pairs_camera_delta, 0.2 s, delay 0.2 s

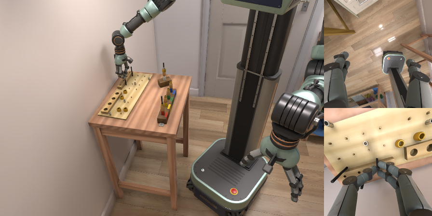R -231 -194 1449, 3 79 61, -50 54 -68, 0, tips 0 -10 146, 12 8 147, -12 5 146. L 290 188 651, 6 76 65, -72 -42 56, 126, tips 0 75 145, 12 -74 147, -12 -74 147. Base. Camera 850, -6 -76 -65

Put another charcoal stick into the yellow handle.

R: position x=-2 y=-27 z=-24 thumb thumb_x=+0 thumb_y=+1 thumb_z=-1 index index_x=+0 index_y=-2 index_z=-1 middle middle_x=+0 middle_y=-1 middle_z=+1 | L: position x=+0 y=+0 z=+0 rotation rx=+0.0 ry=-0.1 rz=+0.1 | base forward=+0 left=+0 turn_left=+0.0
